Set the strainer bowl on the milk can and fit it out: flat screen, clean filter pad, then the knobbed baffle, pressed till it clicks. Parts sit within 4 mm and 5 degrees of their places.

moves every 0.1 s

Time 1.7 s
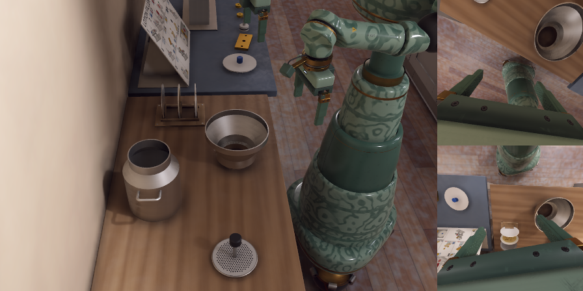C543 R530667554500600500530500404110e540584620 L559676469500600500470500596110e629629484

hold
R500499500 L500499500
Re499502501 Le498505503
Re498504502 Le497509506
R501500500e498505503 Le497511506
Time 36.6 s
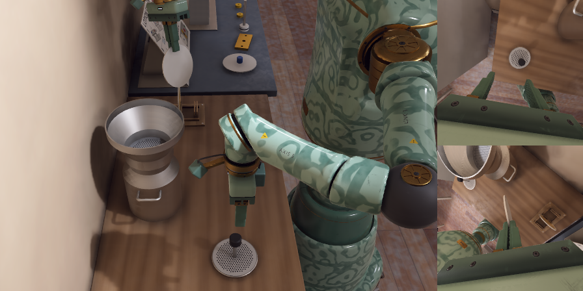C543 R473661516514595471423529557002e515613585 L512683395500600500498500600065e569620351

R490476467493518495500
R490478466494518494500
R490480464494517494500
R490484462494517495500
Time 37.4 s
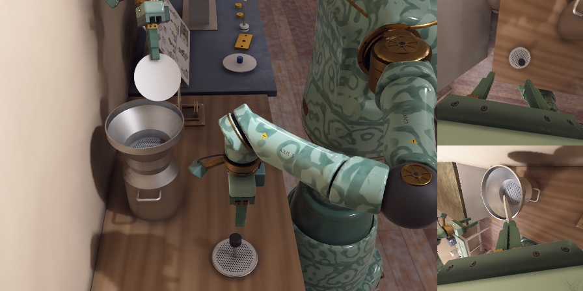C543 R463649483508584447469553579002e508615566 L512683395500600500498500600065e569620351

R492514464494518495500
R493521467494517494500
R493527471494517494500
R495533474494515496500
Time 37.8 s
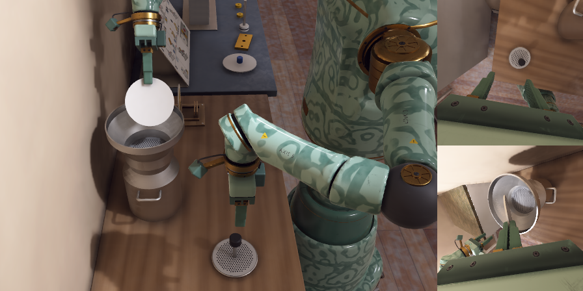C543 R460658469501579439494561579002e506623558 L512683395500600500498500600065e569620351

R496535478495512497500
R498529484497508498500
R499521490499505499500
R500510495
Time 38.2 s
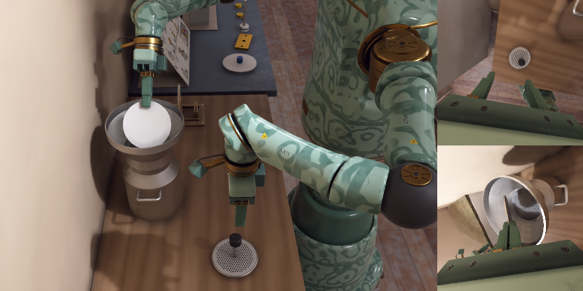C543 R459669463497577436504564577002e507631554 L512683395500600500498500600065e569620351

hold
hold
R501500501
R501501500
R500507497
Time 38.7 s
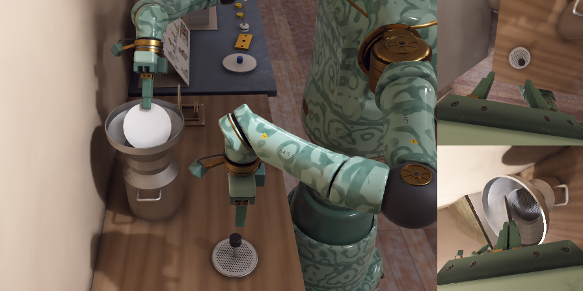C543 R459670462497577436503564577002e507632554 L512683395500600500498500600065e569620351

R500513494
R500517493
R501517493
R501515494
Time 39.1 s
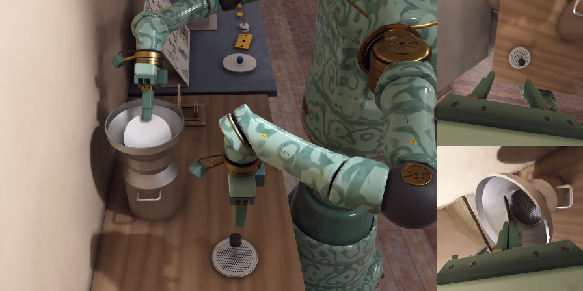C543 R459677459497577436503564577002e508635551 L512683395500600500498500600065e569620351

R500511496500500500524
R501506498500500500500
hold
hold
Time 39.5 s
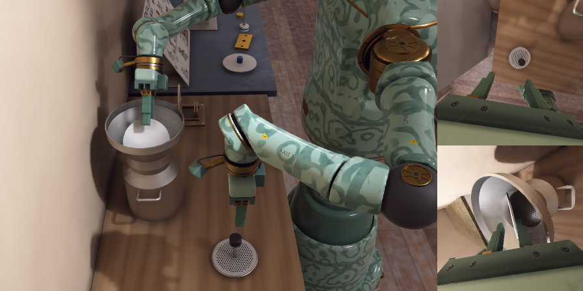C543 R459679458497577436503564577026e508637549 L512683395500600500498500600065e569620351

R501500501
R501504503503500500500
R501509505507500500500
R500511506512500499500
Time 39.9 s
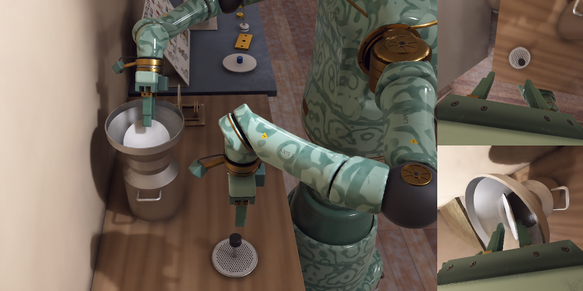C543 R459682460497581441504559581026e508636549 L512683395500600500498500600065e569620351

R501512507515500499500
R500511507517500499500
R501510506518500499500
R501509505516500500500
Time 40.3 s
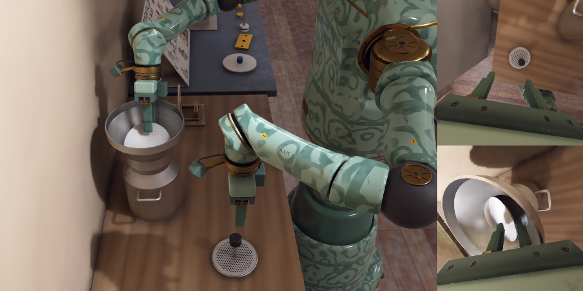C543 R459687462498593462504538593026e507630540 L512683395500600500498500600065e569620351

R501508504514500500500
R500505504511500500500
R500502503508500500500
R500497504506500500500
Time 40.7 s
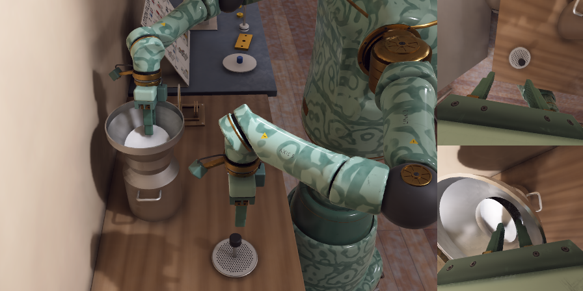C543 R459689464499597476505524597026e508627532 L512683395500600500498500600065e569620351

R501490505507500500500
R501481505508500500500
R501474505508500500500
R501476504506500499500
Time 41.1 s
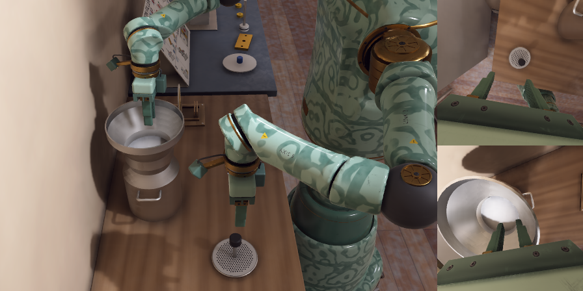C543 R459680466499599487505513599026e509621528 L512683395500600500498500600065e569620351

R501483503504500499500
R501491501
hold
hold
hold
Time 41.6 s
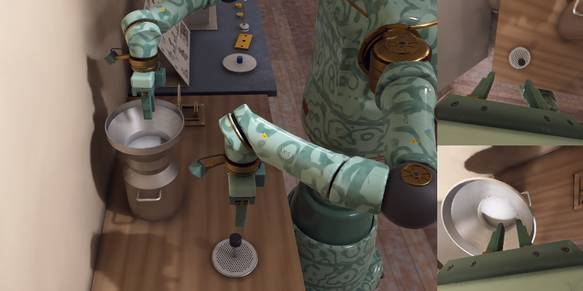C543 R460677466500599489505511599026e509618526 L512683395500600500498500600065e569620351

R502491503 L501510503
R504481507 L501522507
R510473518 L500535511
R516472528 L500543514
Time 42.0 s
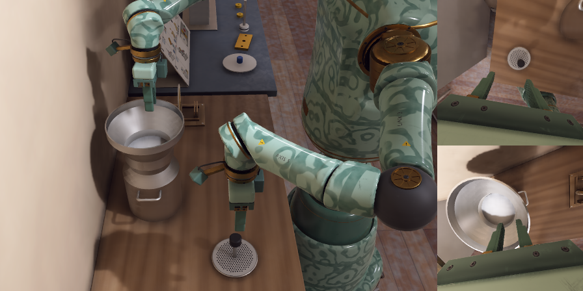C543 R461672468499599489505511599026e507613533 L512689397500600500498500600065e566622352

R521477537 L501548515
R524485542 L501549515
R525491544e502495556 L501546514
R525495544e505499552 L501540513
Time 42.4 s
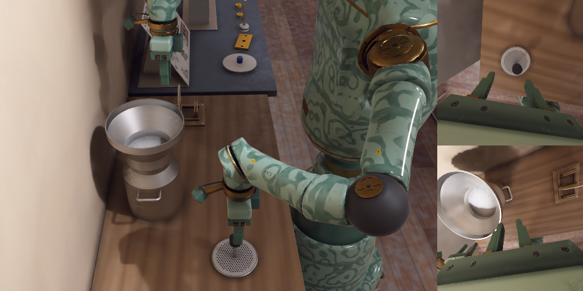C543 R471664486499599489505511599026e507608556 L512711403500600500498500600065e559631356

R525498545e509502552 L500529509
R526500545 L500519506
R523501541 L501509503
R520502534
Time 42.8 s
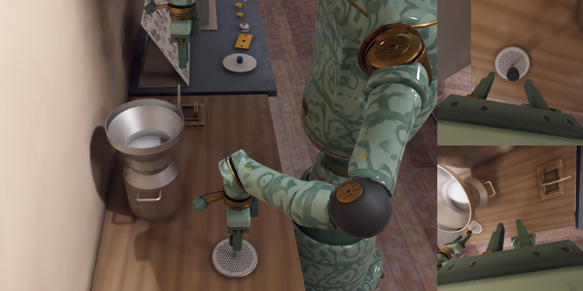C543 R481663504499599489505511599026e511609577 L512721406500600500498500600065e556635358

R515503525
R510502517
R505501509
hold
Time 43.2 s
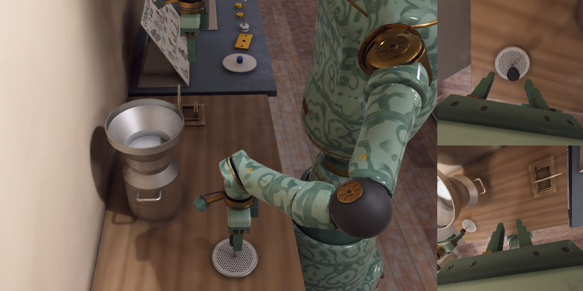C543 R485664512499599489505511599026e515609585 L512721406500600500498500600065e556635358

hold
hold
hold
L500506502
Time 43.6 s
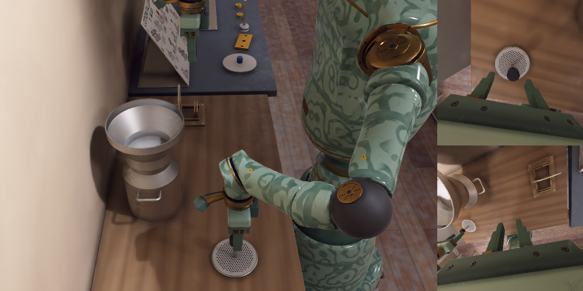C543 R485664512499599489505511599026e515609585 L512721406500600500498500600065e556635358

L499513503
L499518503
L499518503
L499515504
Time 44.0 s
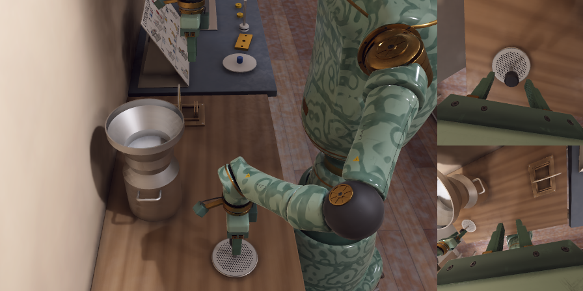C543 R485664512499599489505511599026e515609585 L512727407500600500498500600065e554639360

L499511502
hold
L500501500
hold
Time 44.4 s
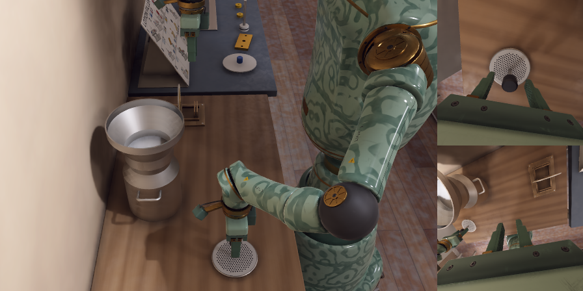C543 R485664512499599489505511599026e515609585 L511730408500600500498500600065e553640361

L501500500500501500460
L501500500500501500460
L500500500500500500460
L500499500500500500471
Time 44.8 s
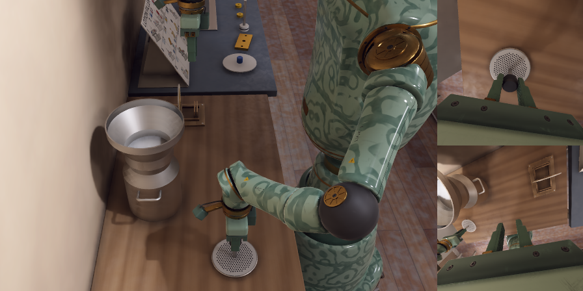C543 R485664512499599489505511599026e515609585 L511730408500600500498500600029e553640361

hold
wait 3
L500488500
L500474501
L499459501
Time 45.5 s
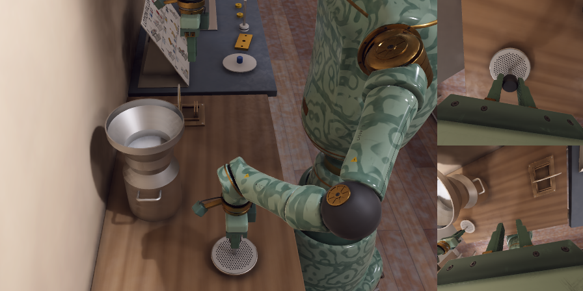C543 R485664512499599489505511599026e515609585 L511725408500600500498500600029e554638360

L498450502
L496444503
L494444505
L492444507
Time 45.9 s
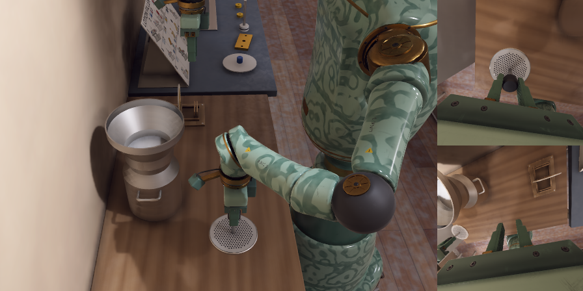C543 R485664512499599489505511599026e515609585 L510704409500600500498500600029e556630357

L490445509
L488446511
L486447513e482478507
L483448515499499500500
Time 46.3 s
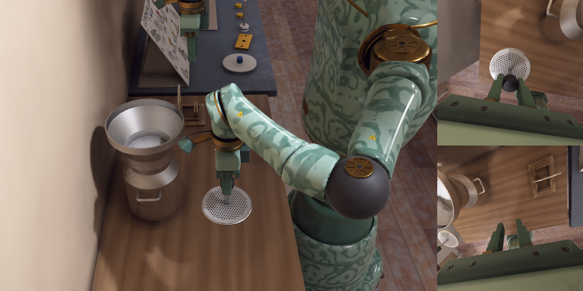C543 R485664512499599489505511599026e515609585 L505681414500600500499500600029e551621358

L480449517
L477452519
L475454521
L472457524
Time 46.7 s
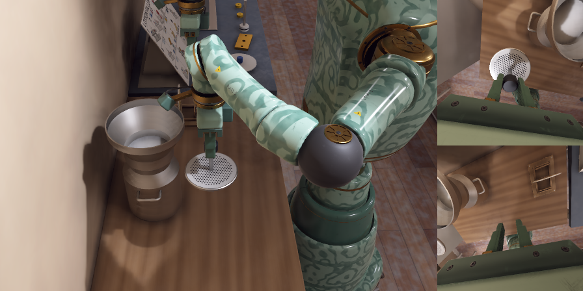C543 R485664512499599489505511599026e515609585 L497663420500600500498500600029e540611365

L470461527
L467467530
L464473532
L461481533
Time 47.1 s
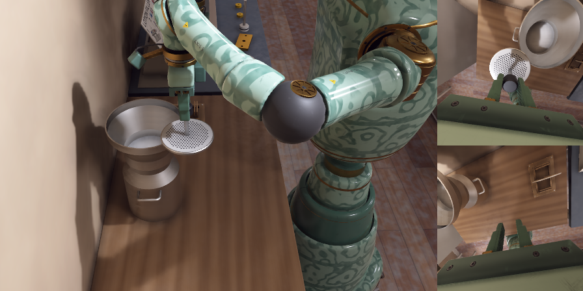C543 R485664512499599489505511599026e515609585 L482647434501600500498500600029e527602379

L460490535
L460503535
L461515533
L467529528
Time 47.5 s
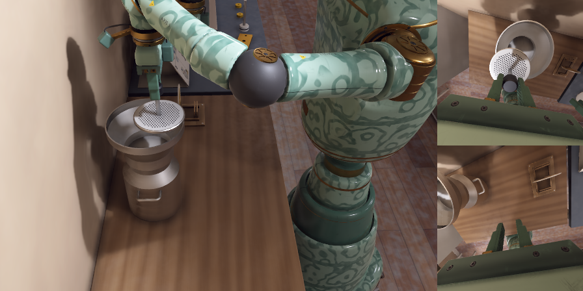C543 R485664512499599489505511599026e515609585 L465647448501600500498500600029e516602398

L473540523
L482546516
L490544509
L495534504
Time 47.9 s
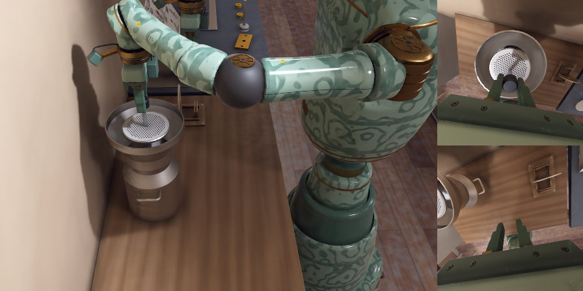C543 R485664512499599489505511599026e515609585 L457664456501600500498500600029e511613409

L498524502
L500512500
hold
hold
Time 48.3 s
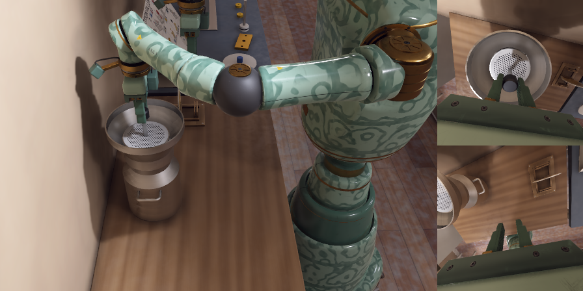C543 R485664512499599489505511599026e515609585 L456670456500600500498500600029e511617409

hold
L501507499
L502514498500500501500
L502517498
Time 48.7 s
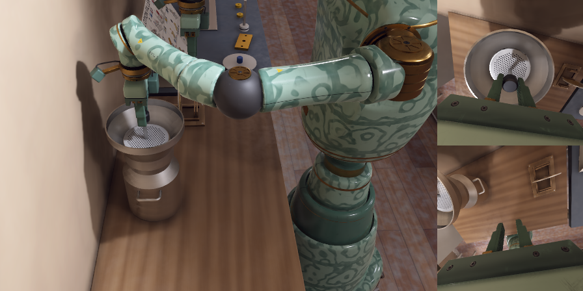C543 R485664512499599489505511599026e515609585 L456673456500600500498500600029e511618408

L502516499
L501515500
L501514500
L501511500
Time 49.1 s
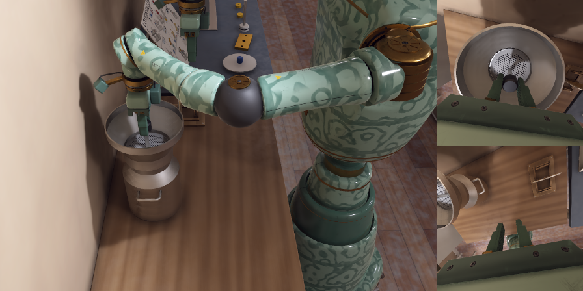C543 R485664512499599489505511599026e515609585 L457680456500600500498500600029e511622408

L501509500
L501510500
L501512500
L501513500
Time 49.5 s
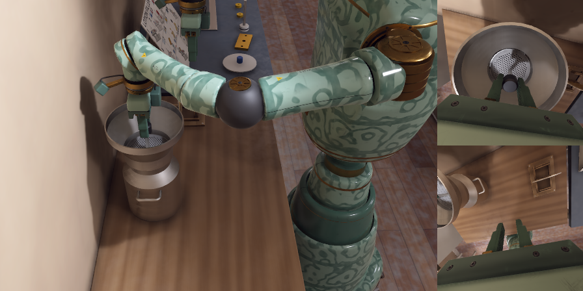C543 R485664512499599489505511599026e515609585 L457681455499600500498500600029e511623408

hold
hold
L501506500
L501500500
L501498501
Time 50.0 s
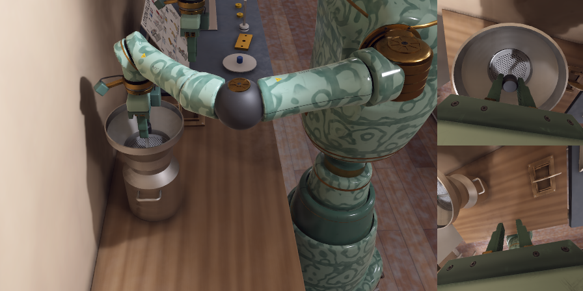C543 R485664512499599489505511599026e515609585 L457681455499600500497500600029e511623408

hold
hold
hold
L501499500500500500526
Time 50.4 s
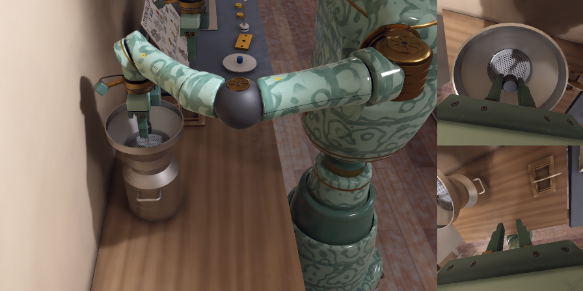C543 R485664512499599489505511599026e515609585 L457681456499600500498500600029e511623408

hold
hold
hold
L501498499
L505492496
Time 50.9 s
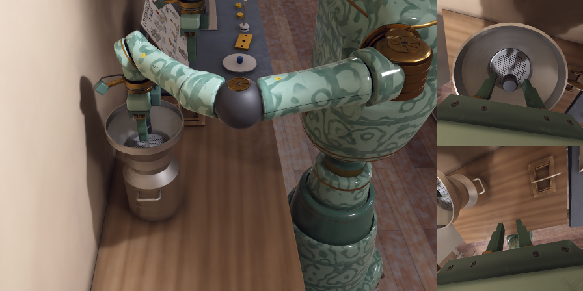C543 R485664512499599489505511599026e515609585 L457681456499600500498500600055e511623408

L511485491
L519477484
L525473479
L529472475
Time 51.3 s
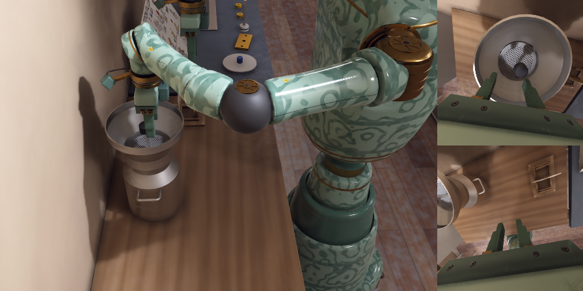C543 R485664512499599489505511599026e515609585 L462674451499600500498500600055e514617398

L531472473
L532473473
L532474473e521487469
L529477475
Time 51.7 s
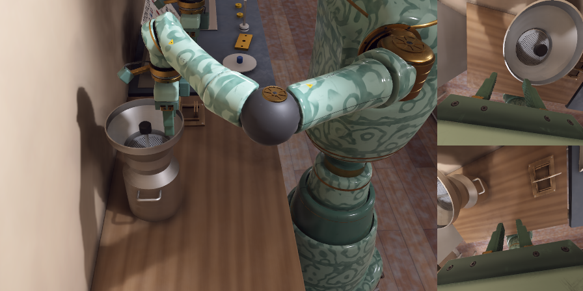C543 R485664512500599489505511599026e515609585 L476661439498600500498500600055e523611383

L525480479
L519486484
L513491490
L506495495
